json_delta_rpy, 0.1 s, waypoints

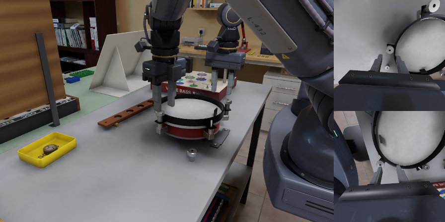R 347 -70 130, 0 1 -100, 100 -6 0, 40. L 440 133 129, 0 -1 -100, -28 -96 1, 39. Base. Camera 142 644 369, 45 -80 -40, -87 -50 1

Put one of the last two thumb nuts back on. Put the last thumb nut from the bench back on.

{"right": {"position": {"x": 36.5, "y": -14.6, "z": 1.9}, "rotation": {"roll": 0.0, "pitch": 0.1, "yaw": 27.6}, "grip": 0.39}, "left": {"position": {"x": -24.1, "y": 7.6, "z": 2.2}, "rotation": {"roll": 0.0, "pitch": 0.0, "yaw": 28.6}, "grip": 0.38}, "base": {"forward": -0.3, "left": 0.0, "turn_left": 0.0}}
